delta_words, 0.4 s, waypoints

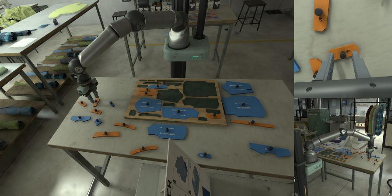R -383 582 611, 0 100 0, 35 0 94, 33. Base. Camera 616, -9 71 70, 99 12 0

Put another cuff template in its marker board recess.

R right 1 down 13 tipaway 0 B500500500
